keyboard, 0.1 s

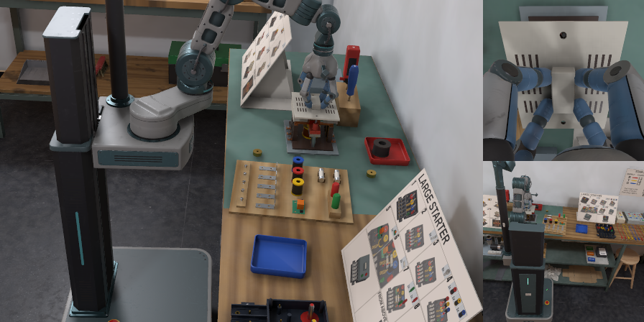R 279 876 1672, -1 100 1, -70 -1 71, 39, tips 0 -30 157, 28 0 157, 0 29 157, -30 0 157. Base. Camera 1017, 3 55 83, 100 -6 0

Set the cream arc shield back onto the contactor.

> f1 x15
